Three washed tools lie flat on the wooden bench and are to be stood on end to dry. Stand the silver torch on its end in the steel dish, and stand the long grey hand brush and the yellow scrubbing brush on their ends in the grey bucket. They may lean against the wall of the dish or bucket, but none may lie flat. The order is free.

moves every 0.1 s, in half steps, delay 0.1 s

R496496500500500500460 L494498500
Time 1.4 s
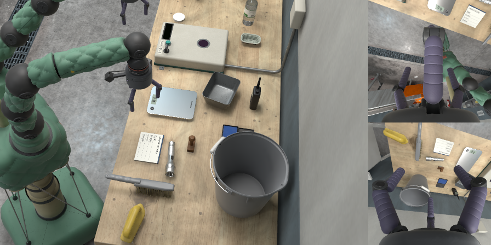C555 R476792477500600500441500580102e393752459 L461798586500600500560500420102e383775575

R496508496498508498460
R496524488496520494460
R495542478494532490500
R493552472494542488500
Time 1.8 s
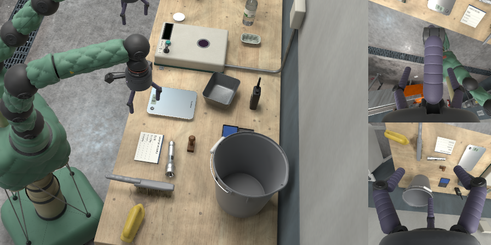C555 R476796476502600498448503586092e390752458 L461798586500600500560500420102e383775575

R493556470492546488466
R493558470492546488500
R495558470492546488500 L496498500
R495558470492546486500
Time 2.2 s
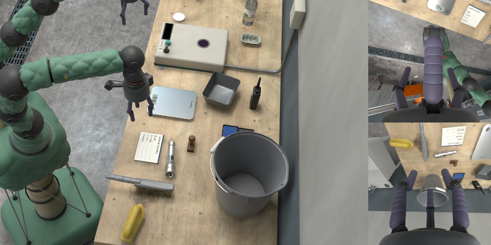C555 R476807470508599492474510596058e385752457 L461798586500600500560500420102e383775575

R493558468490546486500
R493560470490546486500
R493560468490548488500
R493558470492548488500
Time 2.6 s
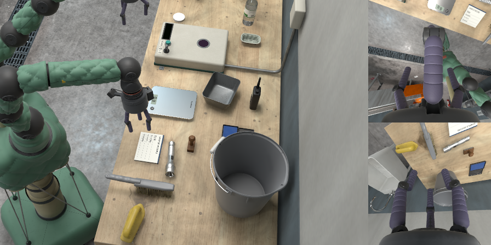C555 R475816466511598484499516599058e383752456 L461798586500600500560500420102e383775575

R493558470492546488500
R493558470492546486500
R493558468492546486500
R493558468490546486500
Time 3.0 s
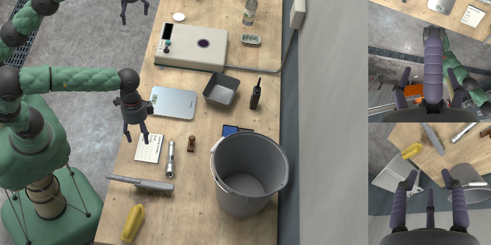C555 R475828460513596475531520593058e382753457 L461798586500600500560500420102e383775575

R493560468490546488500
R493560470490546488500
R493558470492548488500
R491558470492548486500
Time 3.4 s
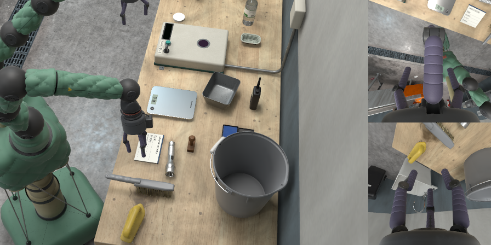C555 R474839454511594466557522579058e386754458 L461798586500600500560500420102e383775575

R493558470492546486500
R491558470490546486500
R493558470492546488500
R491558470492546488500
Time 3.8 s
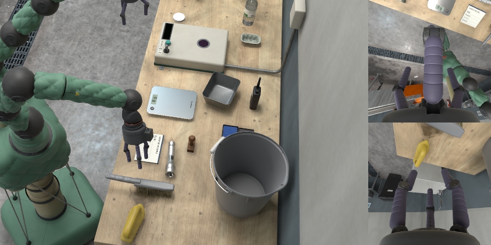C555 R473850449508591459578520559058e391756459 L461798586500600500560500420102e383775575

R493558468492546486500
R491560470490546486500
R491558470490548486500
R491558470490548488500
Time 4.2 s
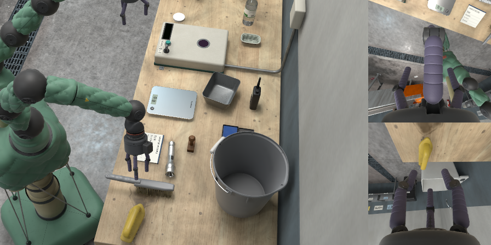C555 R473860444503588453591517538058e396759459 L461798586500600500560500420102e383775575

R491560470492548488500
R491558470492546486500
R491556470492546486500
R491554472490546486500
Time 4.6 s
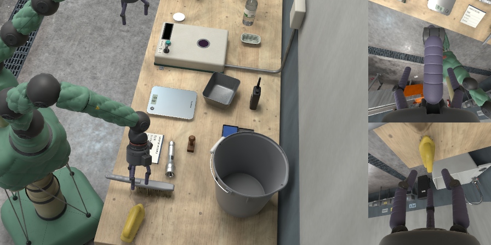C555 R472872438494586449599510506058e407765460 L461798586500600500560500420102e383775575

R491554472490546488500
R491554472492544488500
R491554470492540488500
R491552470494534490500
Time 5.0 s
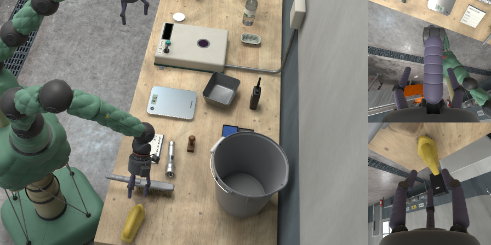C555 R471882433486584447598503479058e415771459 L461798586500600500560500420102e383775575

R489542476496524494500
R494522486498512496500
hold
hold
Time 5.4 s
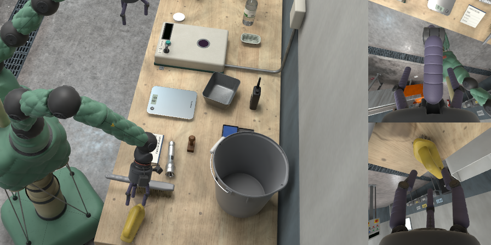C555 R470887430483583447595500469058e418775458 L461798586500600500560500420102e383775575

R496496502
hold
R496504498
R493528482
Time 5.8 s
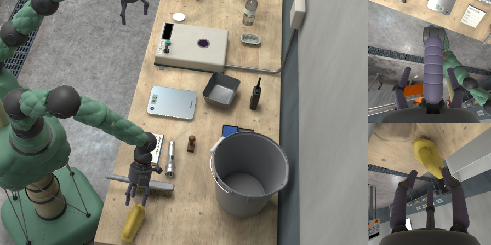C555 R470888430483583447595500469058e418775458 L461798586500600500560500420102e383775575

R489554466500502500500
R487566458
R485558462
R489534476
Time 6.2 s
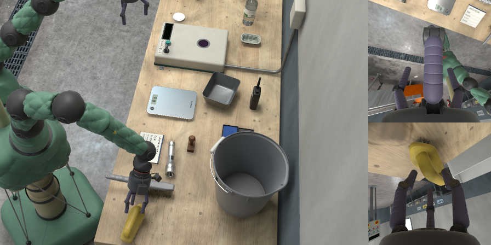C555 R468898424482583447595500468058e422780455 L461798586500600500560500420102e383775575

hold
R496500498
R496498500500500500467
hold
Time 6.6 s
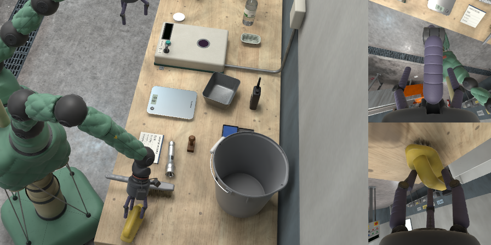C555 R468900423482583447595500468058e423781455 L461798586500600500560500420102e383775575

hold
hold
R498496502
hold
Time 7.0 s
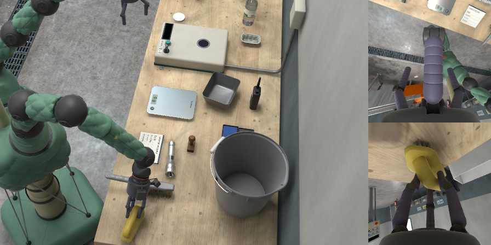C555 R468900423482583447595500468038e423781455 L461798586500600500560500420102e383775575

hold
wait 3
R496494500
R494492500
hold
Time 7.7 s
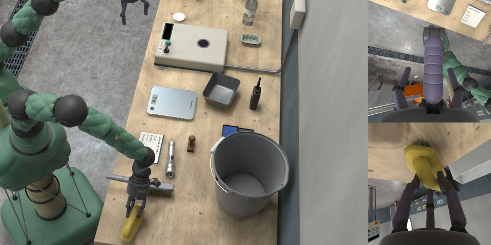C555 R468900423482583447595500468038e423781455 L461798586500600500560500420102e383775575

hold
hold
hold
R512466506502502496500
R528436511504504492500
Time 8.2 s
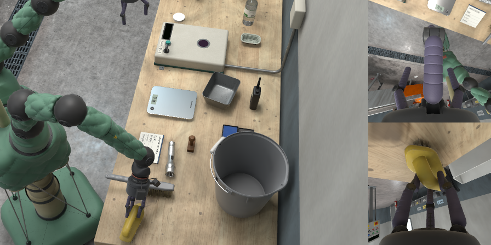C555 R468899423482583448595500468038e422780455 L461798586500600500560500420102e383775575

R553406518506506486500
R567394524507510482500
R579392528511512480500
R585390529511512478500 L496498500
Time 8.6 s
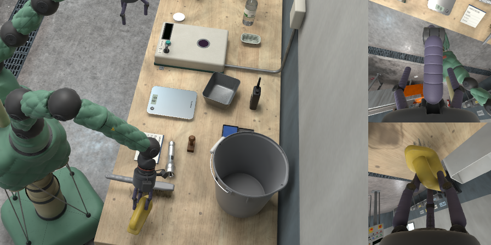C555 R479882427488587452593493463038e418774457 L461798586500600500560500420102e383775575

R585392531513512476500
R585394531511512476500
R585394531513514474500
R585394531511514474500
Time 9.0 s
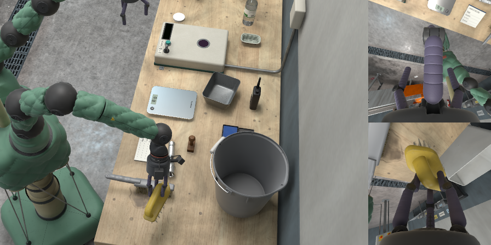C555 R494865432497591459588483455038e417770458 L461798586500600500560500420102e383775575

R585392531513512474500
R585392531511512476500
R583392532511512476500
R583392534511512476500
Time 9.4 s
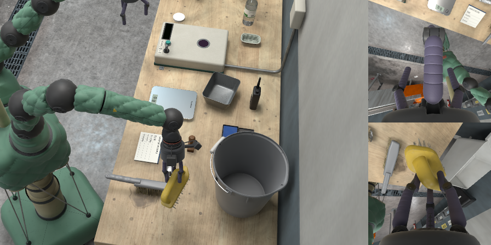C555 R507849437506594465582475448038e418768459 L461798586500600500560500420102e383775575

R583392534511512476500
R583392534511512476500
R585394535511512476500
R589398535511512476500
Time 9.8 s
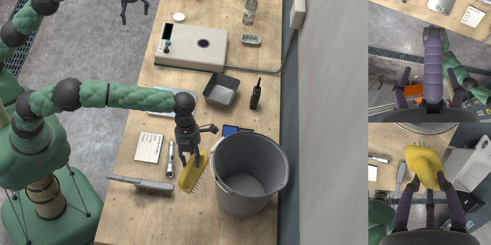C555 R524829443518594471573468439038e425770462 L461798586500600500560500420102e383775575

R595406539513514474500
R597422541515516474500
R595450541517516473500
R587478535517514477500
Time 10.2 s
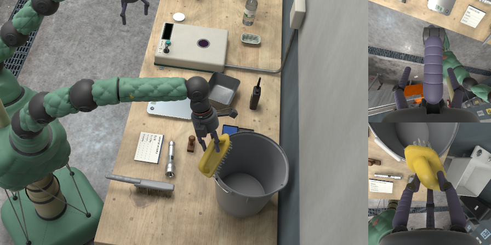C555 R541816450530593478562464430038e437777467 L461798586500600500560500420102e383775575

R557496524512510484500
R526498513
hold
R494492500
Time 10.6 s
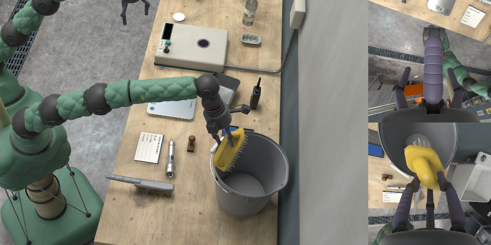C555 R549816453535592481556463426038e443783469 L461798586500600500560500420102e382775575

hold
hold
R520528505508504498500
R542558511514510494500
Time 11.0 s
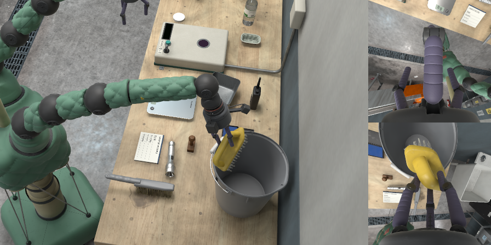C555 R549816453535592481556463426038e443783469 L461798586500600500560500420102e383775575

R560592514522514491500
R568606512524518489500
R564612512526518487500
R556616512526518487500
